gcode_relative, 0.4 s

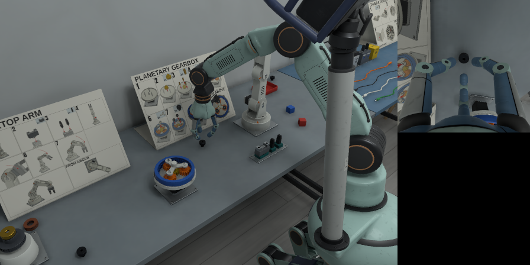R 476 189 843, 0 1 -100, -97 26 0, 35, tips 0 -25 146, 22 13 147, -22 13 147. Base. Camera -352 829 1586, 65 -49 -58, -61 -79 -1

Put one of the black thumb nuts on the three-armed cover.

G91 G1 X0.3 Y-0.3 Z-5.0 A0.0 B0.0 C0.0 S35.0
